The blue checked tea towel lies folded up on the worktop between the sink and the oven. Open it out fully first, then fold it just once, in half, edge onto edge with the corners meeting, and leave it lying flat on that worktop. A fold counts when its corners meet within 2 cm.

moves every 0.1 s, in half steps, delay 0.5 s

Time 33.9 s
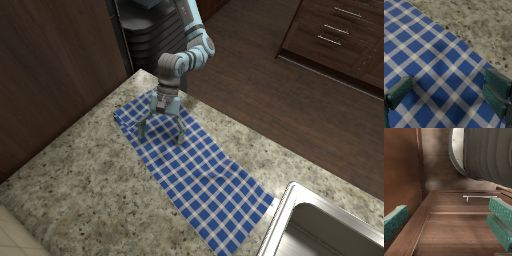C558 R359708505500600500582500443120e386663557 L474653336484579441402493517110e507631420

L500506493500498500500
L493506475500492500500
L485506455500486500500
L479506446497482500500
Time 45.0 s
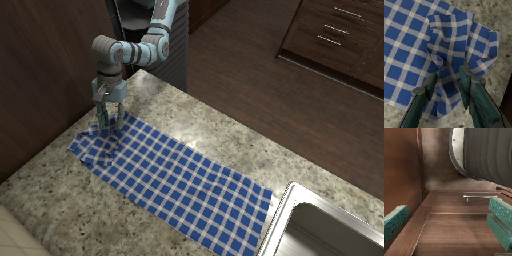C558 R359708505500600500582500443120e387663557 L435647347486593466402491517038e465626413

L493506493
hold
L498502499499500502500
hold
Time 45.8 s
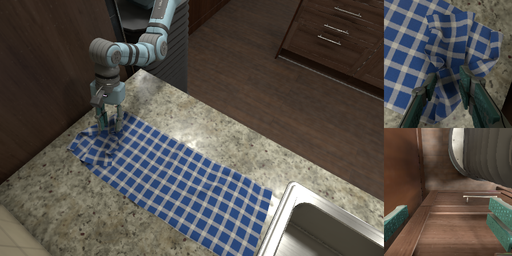C558 R359708505500600500582500443120e386663557 L434648346485593467402490516038e464625413

L500508500
L500506500
hold
hold
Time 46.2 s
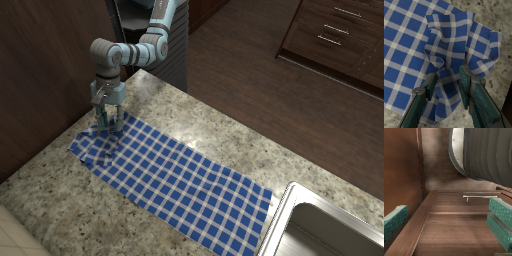C558 R359708505500600500582500443120e386663557 L434649347485593466402490516038e465626413

L500506500502500501493
L498506499
L498506499503498502490
L498506499502500504493
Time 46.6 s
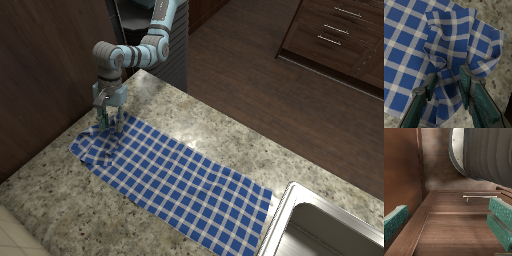C558 R359708505500600500582500443120e386663557 L434650347484593466402490517038e466627413

L498506499501500506490
L498506499503500507500
L498506499503500507492
L498506499501500508500
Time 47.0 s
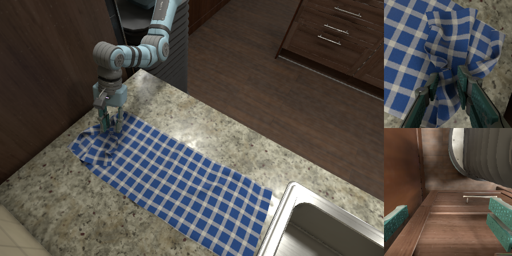C558 R359708505500600500582500443120e386663557 L434651347484593466402488516028e466627413

L501506498503500509493
L501506498502500511493
L498506499500500510494
L498506499501500506494
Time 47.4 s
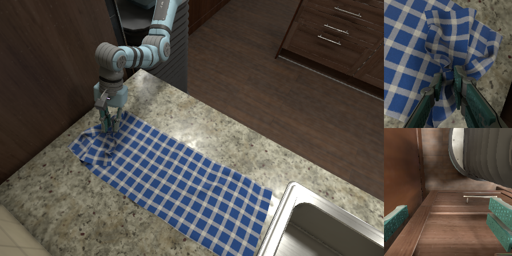C558 R359708505500600500582500443120e387663557 L434651346479592467403484516014e467627413

L498506499502500501494
hold
hold
L497486508504502505500
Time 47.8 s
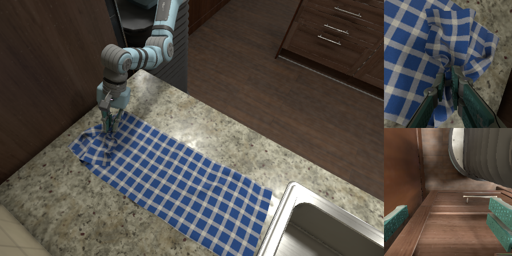C558 R359708505500600500582500443120e386663557 L434651346473591468404477515011e471628413

L493470517507504507500
L490462525508502506500
L489464526505502503495
L492476519502502501495
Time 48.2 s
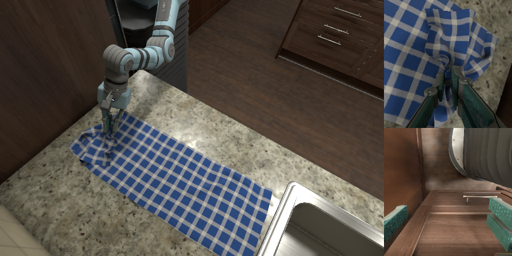C558 R359708505500600500582500443120e386663557 L434651346473591468404476515011e471628413

hold
hold
hold
hold
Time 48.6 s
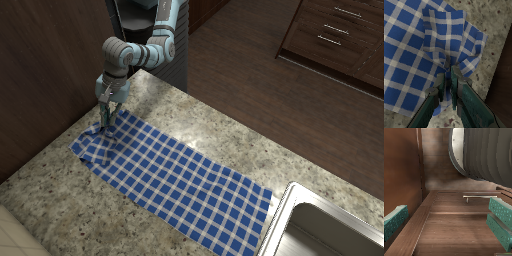C558 R359708505500600500582500443120e386663557 L432644351468591472405472516009e471626412

hold
L499496516508500510500
L498496530514498522500
L498500538519498525500
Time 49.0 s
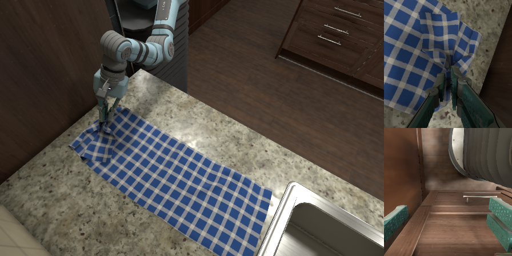C558 R359708505500600500582500443120e387663557 L431643352468591473405472516009e470626412

L498506538519500525500
L495514538517498524500
L494520537515496520500
L493524539513496516500
L494526537508496513515
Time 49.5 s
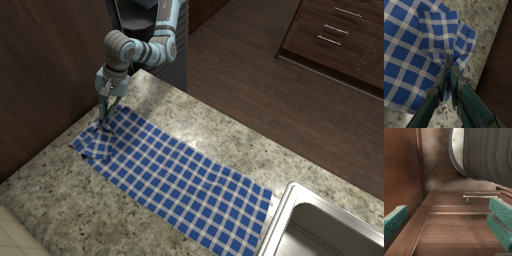C558 R359708505500600500582500443120e386663557 L431643356460589477408462513009e476628412

L494518525504498508500
L496506512
L493500510
L490500515
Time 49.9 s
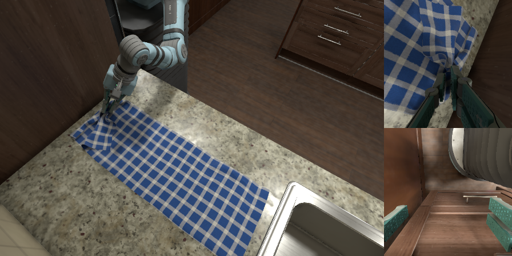C558 R359708505500600500582500443120e386663557 L430646363447584485415447506009e485633416

L487500518
L489492519
L500456507498496503500
L515420493495492507500
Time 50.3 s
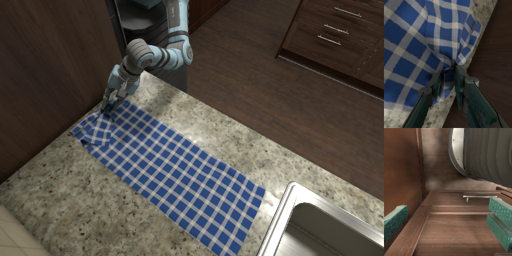C558 R359708505500600500582500443120e386663557 L429649368444581487418443503024e487636418

L541420470495490504500
L560442452497490500500
L576454441498490496500
L580462438497490491500
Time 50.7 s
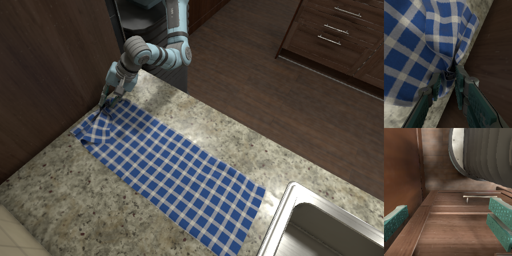C558 R359708505500600500582500443120e387663557 L427647372443581486418443503024e487637418

L581468437495490487500
L581474437493488485536
L583480436488486482500
L585490437484484477500
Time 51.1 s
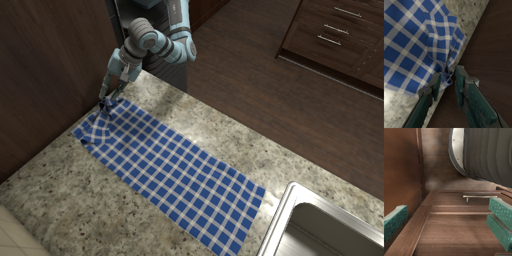C558 R359708505500600500582500443120e386663557 L436632364443580480419442499024e493626413

L586500440484482474500
L586506440484482474500
L588510440483484476500
L588512440481484475500
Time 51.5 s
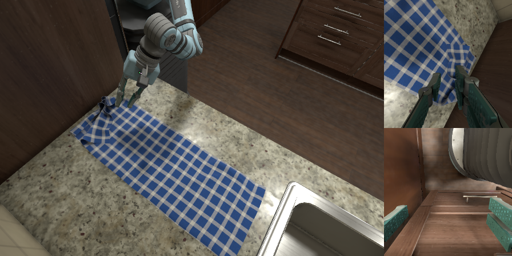C558 R359708505500600500582500443120e386663557 L454626351452584474414449495029e496616409

L588512440480482476500
L588510440478482475500
L588510440482484477500
L583512444485486482500
